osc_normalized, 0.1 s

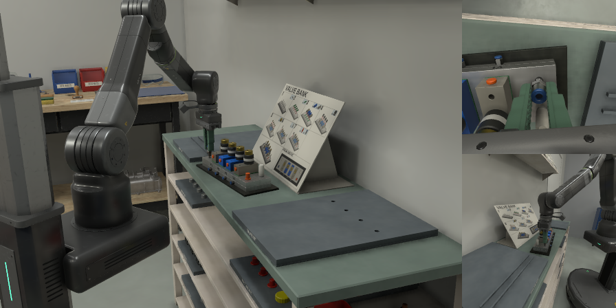R 616 105 77, 0 0 -100, 43 90 0, 16. Base. Camera -715 -1007 548, 76 58 -28, 60 -80 -3

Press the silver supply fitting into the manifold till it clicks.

[0.001, -0.001, -0.008, 0.000, 0.000, 0.000, 1.00, 0.000, 0.000, 0.000]
